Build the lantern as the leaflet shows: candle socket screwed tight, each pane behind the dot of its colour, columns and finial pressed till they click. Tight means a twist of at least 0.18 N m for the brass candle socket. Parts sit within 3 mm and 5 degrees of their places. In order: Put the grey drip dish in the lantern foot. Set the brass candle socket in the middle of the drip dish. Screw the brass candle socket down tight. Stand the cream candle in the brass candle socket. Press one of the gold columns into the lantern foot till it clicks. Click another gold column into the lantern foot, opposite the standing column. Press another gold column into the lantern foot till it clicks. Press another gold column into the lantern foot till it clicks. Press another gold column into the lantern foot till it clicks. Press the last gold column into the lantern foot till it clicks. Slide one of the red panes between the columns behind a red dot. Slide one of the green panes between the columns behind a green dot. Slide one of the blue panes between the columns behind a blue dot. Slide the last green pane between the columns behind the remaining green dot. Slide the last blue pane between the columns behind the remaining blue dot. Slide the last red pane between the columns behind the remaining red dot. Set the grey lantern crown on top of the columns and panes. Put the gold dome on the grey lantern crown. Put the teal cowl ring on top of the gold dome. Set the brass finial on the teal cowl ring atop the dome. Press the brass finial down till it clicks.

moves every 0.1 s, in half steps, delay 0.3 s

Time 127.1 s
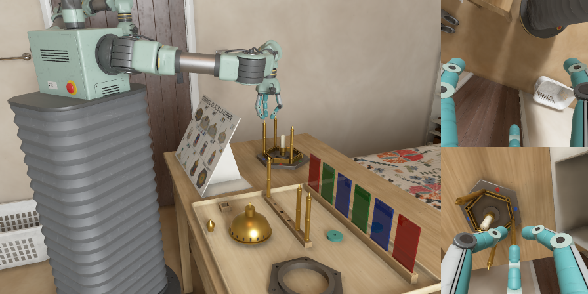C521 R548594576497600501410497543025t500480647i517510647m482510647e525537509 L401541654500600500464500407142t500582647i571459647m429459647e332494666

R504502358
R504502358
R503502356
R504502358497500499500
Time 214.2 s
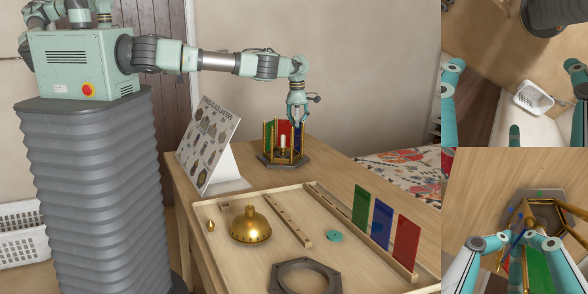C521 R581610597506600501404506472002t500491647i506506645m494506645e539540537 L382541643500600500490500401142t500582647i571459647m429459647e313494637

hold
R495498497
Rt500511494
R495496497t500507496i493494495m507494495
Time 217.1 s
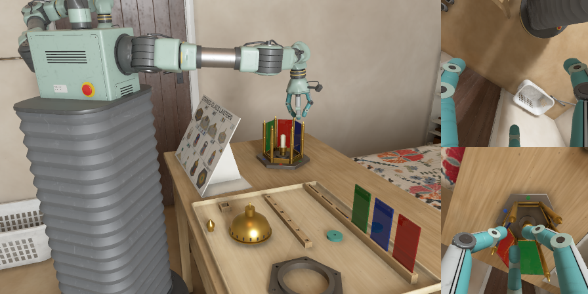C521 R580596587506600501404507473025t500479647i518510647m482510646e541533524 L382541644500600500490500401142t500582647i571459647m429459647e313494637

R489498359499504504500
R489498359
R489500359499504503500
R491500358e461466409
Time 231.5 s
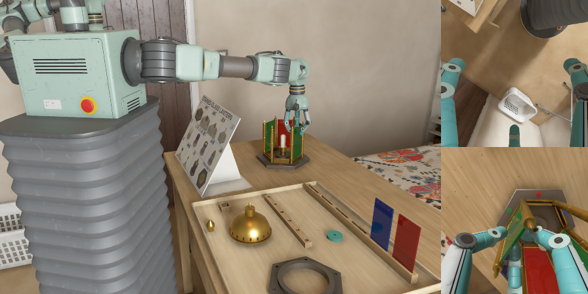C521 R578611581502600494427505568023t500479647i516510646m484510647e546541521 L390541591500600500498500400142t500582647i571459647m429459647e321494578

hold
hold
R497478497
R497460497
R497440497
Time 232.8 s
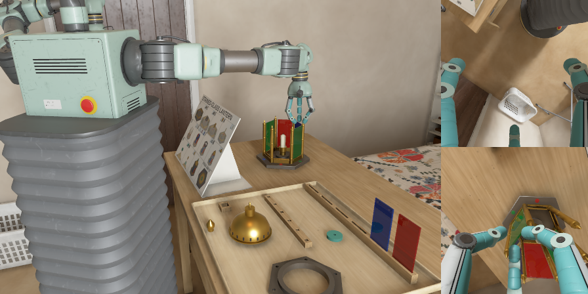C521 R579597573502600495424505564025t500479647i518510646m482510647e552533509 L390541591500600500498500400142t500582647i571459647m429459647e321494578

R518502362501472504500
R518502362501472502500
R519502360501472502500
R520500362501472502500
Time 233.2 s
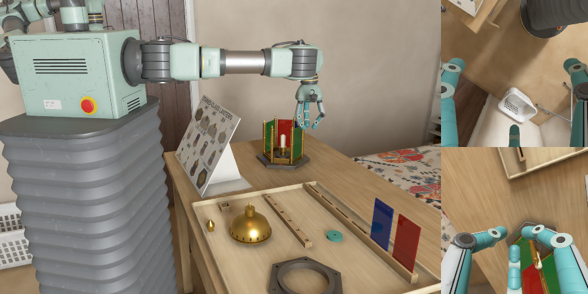C521 R582597550502600496414504551025t500479647i518510646m482510647e558531486 L390541590500600500498500400142t500582647i571459647m429459647e321494578

R519500360501472502500
R518500362501472502500
R518502362501472502500
R518502362501472502500
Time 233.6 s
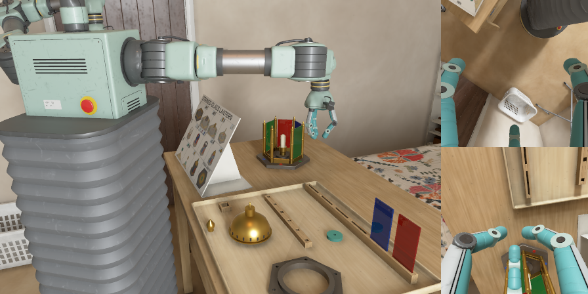C521 R586598525501600497406502535025t500479647i518510646m482510647e557527460 L390541591500600500498500400142t500582647i571459647m429459647e321494578

R520502362501474502500e468482412
R520502362503474501500
R520502362503472501500
R519502360503472501500
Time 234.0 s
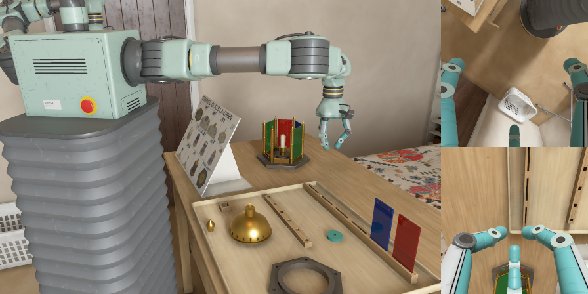C521 R589598505501600497402501521025t500479647i518510646m482510647e553523447 L390541590500600500498500400142t500582647i571459647m429459647e321494578

R519502360500472500500
R517502361500472500500e462486441
R518502362500472500500e464494446
R518500362502472499500e468500451
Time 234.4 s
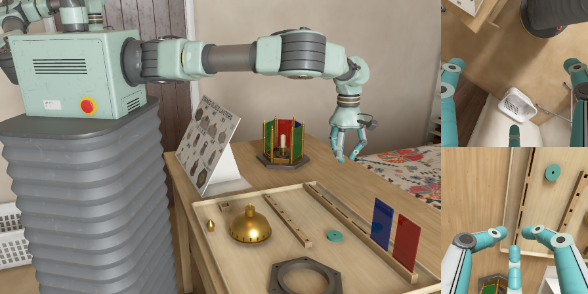C521 R593599482500600499400500505025t500479647i518510646m482510647e547520433 L390541590500600500498500400142t500582647i571459647m429459647e321494578

R520502362502472499500e473500460
R519502366502472499500e475502466
R519506373500474500500e482508476
R514514397500480500500
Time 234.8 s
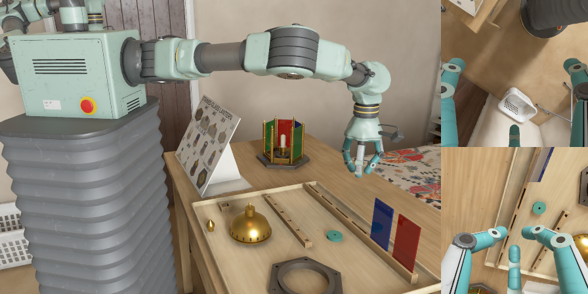C521 R597600456500600499401500488025t500479647i518510646m482510647e539518421 L390541591500600500498500400142t500582647i571459647m429459647e321494578

R509520428500486500500
R503516461500492500500
hold
hold
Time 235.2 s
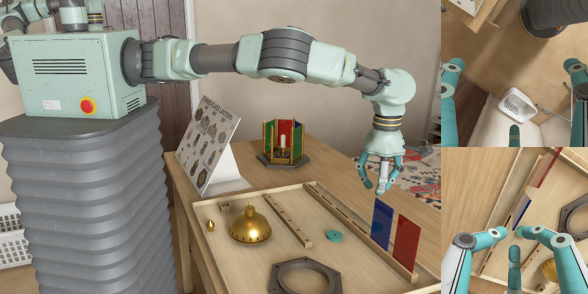C521 R600602437500600500403500474025t500479647i518510646m482510647e536520418 L390541590500600500498500400142t500582647i571459647m429459647e322494578

hold
R498510501
R498526501
R499538503
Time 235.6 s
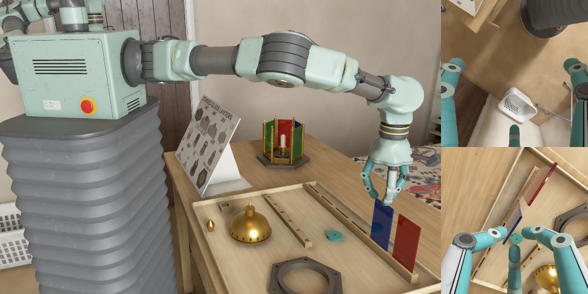C521 R600604434500600500404500471025t500479647i518510646m482510647e536521417 L390541591500600500498500400142t500582647i571459647m429459647e322494578

R500540500
R500534500
R499524498499500498500
R497512499
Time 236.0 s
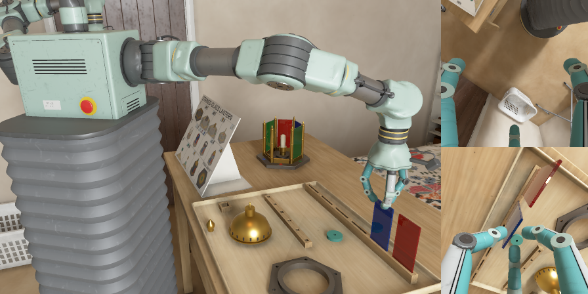C521 R600609434500600500404500472025t500479647i518510646m482510647e537524419 L390541591500600500498500400142t500582647i571459647m429459647e322494578

hold
hold
Rt500505500i497498500m504497500
Ri496498500m505497500
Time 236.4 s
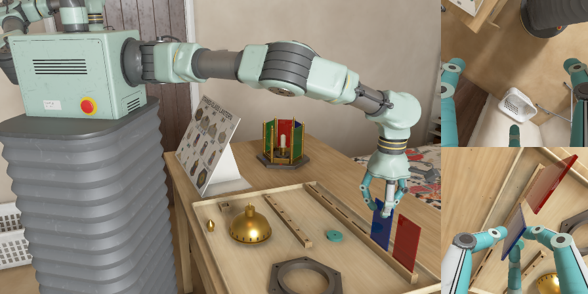C521 R601613434500600500404500472025t500479647i518510646m482510647e538525419 L390541591500600500498500400142t500582647i571459647m429459647e322494578

Rt500505500i496498500m505497500
Rt500505500i496498500m505497500
Rt500505500i496497500m505497500
Rt500505500i496497500m505497500
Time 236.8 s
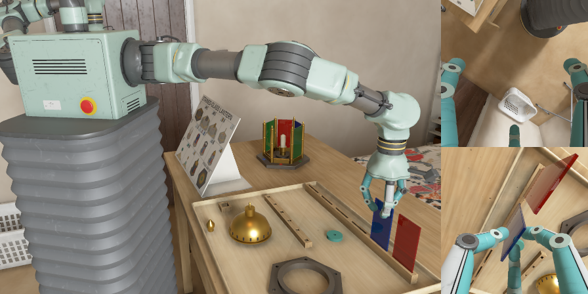C521 R601613434500600500404500472017t500484647i515509647m486508647e538526419 L390541591500600500498500400142t500582647i571459647m429459647e322494578

Rt500506500i496497500m506497499
Rt500500499i495497500m501499499
Ri494497500
Ri494496499
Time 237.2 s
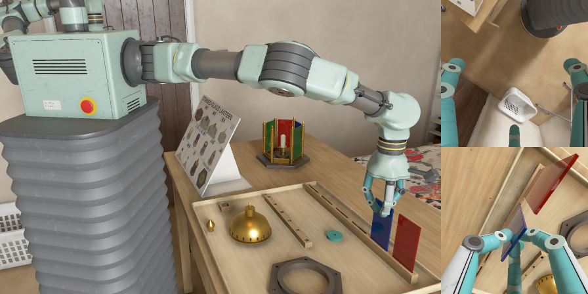C521 R601613434500600500404500472009t500488647i511506647m490506648e538525419 L390541591500600500498500400142t500582647i571459647m429459647e322494578

R497498499t500506498i496497497m505497498
Rt500510497i492495494m510494495
Rt500514494i488492490m514492491
Ri487491490m513491491
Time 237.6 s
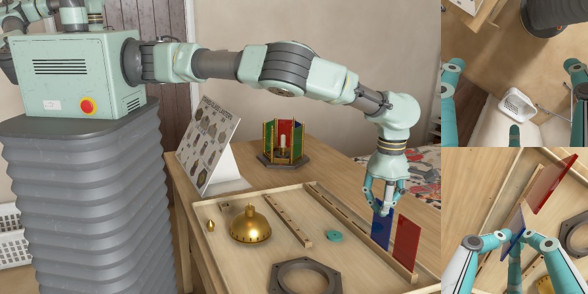C521 R601613434500600500404500472005t500487647i507504648m491505647e538526419 L390541591500600500498500400142t500582647i571459647m429459647e322494578

hold
Rm512491492
Ri488491492
hold
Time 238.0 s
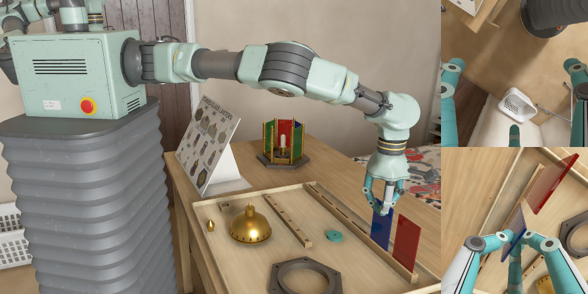C521 R601613434500600500404500472001t500490647i506505646m494505646e538526419 L390541591500600500498500400142t500582647i571459647m429459647e322494578

hold
R497478499
R496458501
R492440507
R485434519e491466490
R467440550e486464488
R452448580e483468486
R438458603
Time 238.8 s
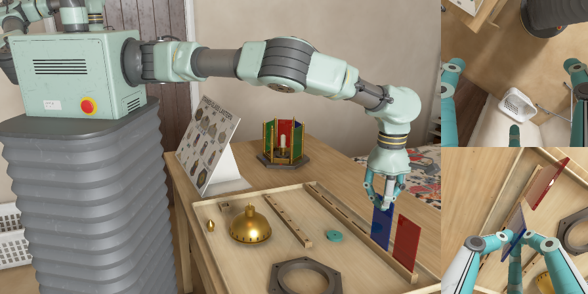C521 R600607434500600500404500472001t500490647i506505646m494505646e536521418 L390541591500600500498500400142t500582647i571459647m429459647e321494578

R433464613
R432466616
R432468616502500499500t501513493i489491492m512492492
R432468616e514490519
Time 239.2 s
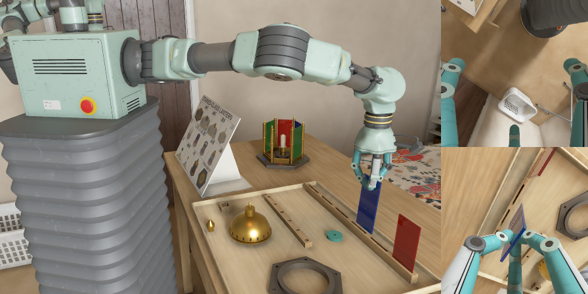C521 R593599447501600500404500472001t500490647i506505646m494505646e534515416 L390541591500600500498500400142t500582647i571459647m429459647e322494578

R432468616e520498525
R432466616502500499500e527502533
R432466616e535508544
R434468617
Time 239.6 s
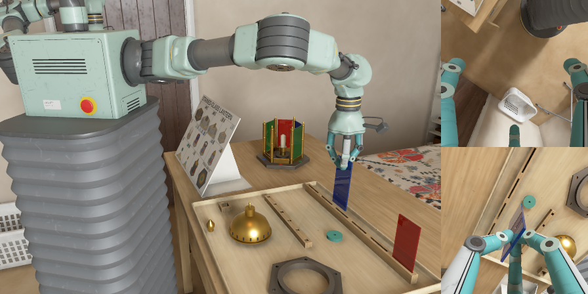C521 R582594467501600500404501472001t500490647i506505646m494505646e536513419 L390541591500600500498500400142t500582647i571459647m429459647e322494578

R435468619
R439468620499500498500
R442466621
R447466624
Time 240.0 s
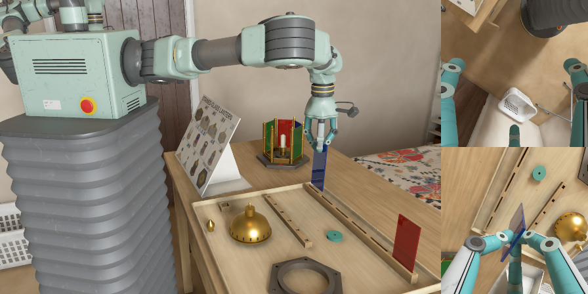C521 R572590484502600500404502472001t500490647i506505646m494505646e540514423 L390541591500600500498500400142t500582647i571459647m429459647e322494578

R451468624502500499500
R453468626
R458468626502500499500t501513493i490491493
R462466627
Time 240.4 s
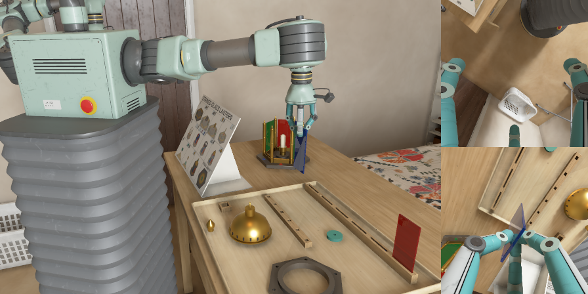C521 R562584507503600500404502472001t500490647i506505646m494505646e550517441 L390541591500600500498500400142t500582647i571459647m429459647e322494578

R465466628
R467466630
R468466632501500497500e511540649
R468466632e501526649
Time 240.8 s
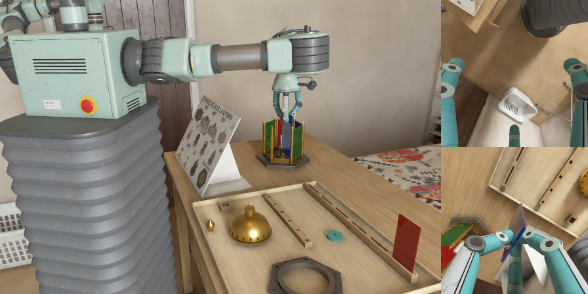C521 R556579529503600500404503472001t500490647i506505646m494505646e557525461 L390541591500600500498500400142t500582647i571459647m429459647e322494578

R467466630e490512650
R469466629t501513493e482500648
R469468629t501513493m511491493e473490642
R469470629501500497500t501513493i490492493e467478634
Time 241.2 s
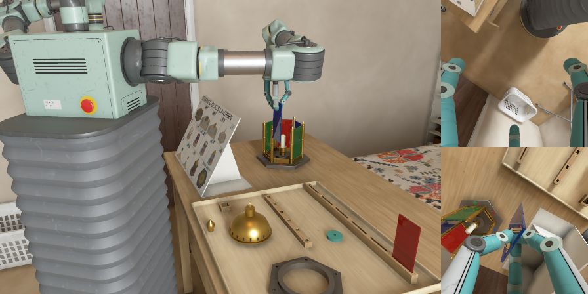C521 R551574551503600501404503472001t500490647i506505646m494505646e558531485 L390541591500600500498500400142t500582647i571459647m429459647e321494578

R470480625t501514493e460472628
R474518603t501514493e464490599
R481564573t501514492
R489606539t501513492
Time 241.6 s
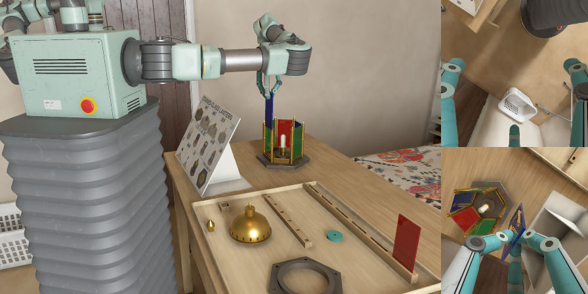C521 R546570573504600500404503472001t500490647i506505646m494505646e553528507 L390541591500600500498500400142t500582647i571459647m429459647e321494578

R494626514t501513492
R499628503t501513492
R499626496t501513493
R499604496t501513493
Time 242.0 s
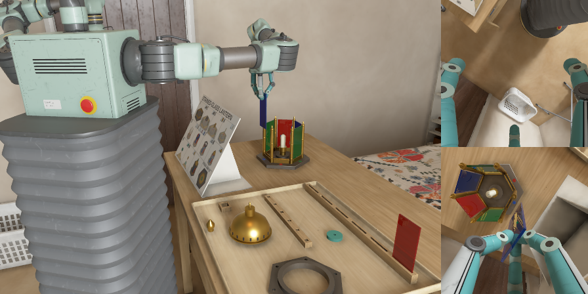C521 R543581585504600500404504472001t500490646i506505646m494505646e549533515 L390541591500600500498500400142t500582647i571459647m429459647e321494578

R497576497t501513493
R497540499t501513493
Rt501513493
R497502497t501513493
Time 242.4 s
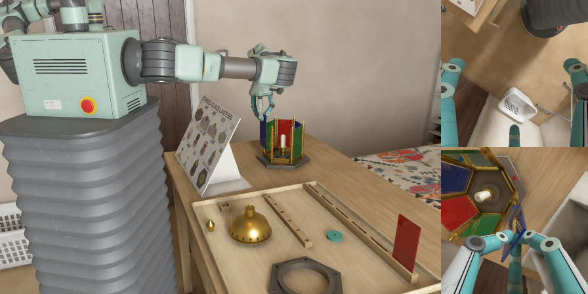C521 R544601586504600501404504472001t500490646i506505646m494505646e548544515 L390541591500600500498500400142t500582647i571459647m429459647e321494578

Rt501513493
Rt501513493
Rt501513493
R504496499t501513493
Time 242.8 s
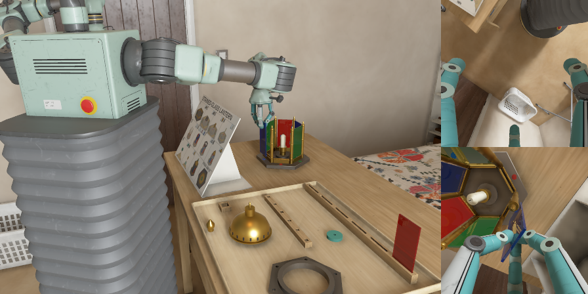C521 R543605586504600501404504472001t500490646i506505646m494505646e548545514 L390541591500600500498500400142t500582647i571459647m429459647e321494578

R513498500502502499500t501513493
R520498504503502501500t501513493
R525500505t501513493
R523500505t501513493
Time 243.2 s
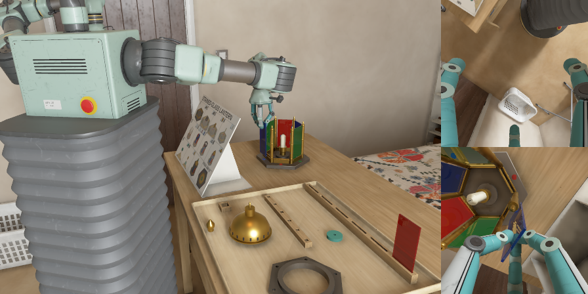C521 R544605586504600501404504472001t500490646i506505646m494505646e548545514 L390541591500600500498500400142t500582647i571459647m429459647e321494578

R518502503t501513493
R511500503t501513493
R504500501t501513493i491492494
Rt501513493
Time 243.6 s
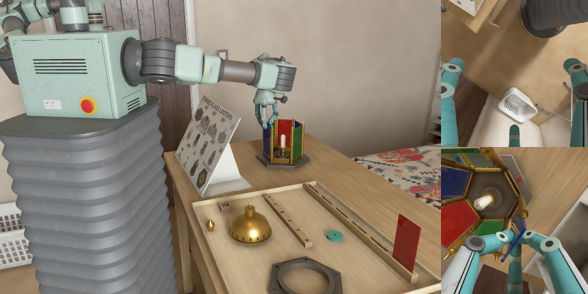C521 R548606587503600502404504473001t500490646i506505646m494505646e548545515 L390541591500600500498500400142t500582647i571459647m429459647e321494578

Rt501513493
Rt501513493i490491493
Rt501513493
R497496497t501513493
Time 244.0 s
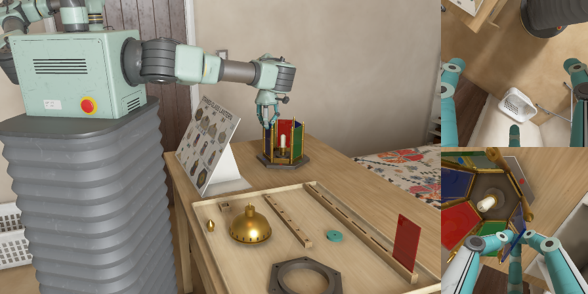C521 R549606587504600502404504473001t500490646i506505646m494505646e548545515 L390541591500600500498500400142t500582647i571459647m429459647e321494578

Rt501513493i491492494m511492492
R494496495500502500500t501513493
Rt501513493
Rt501513493
Rt501513493
Rt501513493
Rt501513493
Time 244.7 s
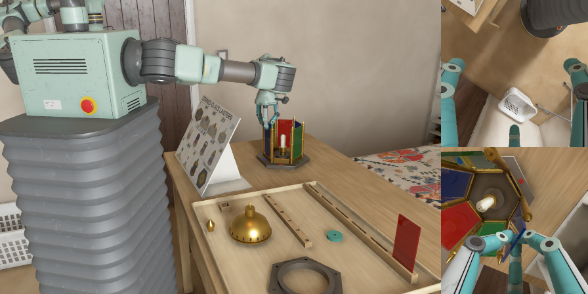C521 R549606587503600502404504473001t500490646i506505647m494505646e548545515 L390541591500600500498500400142t500582647i571459647m429459647e321494578

Rt501513493
R499496496t501513493
Rt501513493
Rt501513493
Rt501513493
R499496498t501513493
Rt501513493
Rt501513493
Rt501513493
Rt502513493
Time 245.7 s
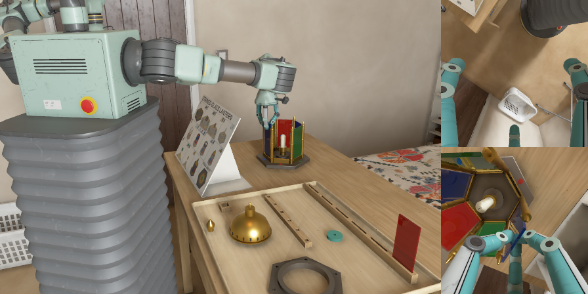C521 R549606587503600502404504473001t500490646i506505647m494505646e548545515 L390541591500600500498500400142t500582647i571459647m429459647e321494578

R497498497500502500500t502513493
R497502497t502513493
R497506499t502513493
R497510499t502513493
R497514499t502513493
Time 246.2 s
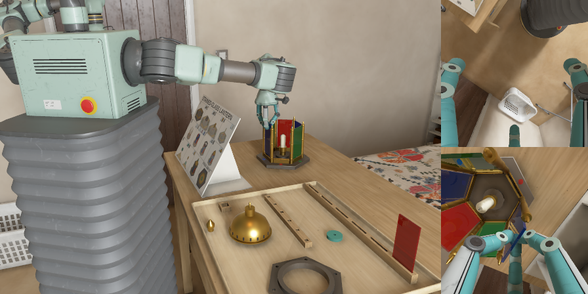C521 R549607586503600502403504474001t500490646i506505647m494505646e548545514 L390541591500600500498500400142t500582647i571459647m429459647e321494578

R497520497t502513493
R498524494t502513493i492493495
R500526494t501513493
Rt501512493m511491493
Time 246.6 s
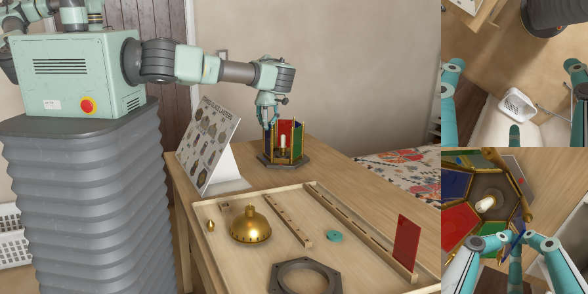C521 R549607587504600502403504474001t500490646i506505646m494505646e548546515 L389541590500600500498500400142t500582647i571459647m429459647e321494578

Rt500510495i488491491m512491492
hold
hold
hold
